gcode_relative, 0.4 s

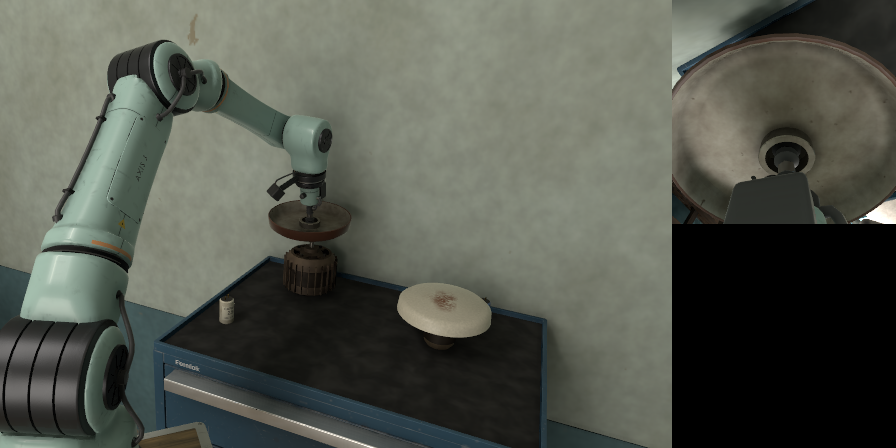R 726 -540 165, 11 -12 -99, -83 -56 -3, 0. Camera -298 -99 567, 85 -42 -34, -41 -91 8

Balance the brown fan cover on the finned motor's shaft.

G91 G1 X17.2 Y-15.2 Z-26.2 A2.4 B2.9 C0.7 S0.0
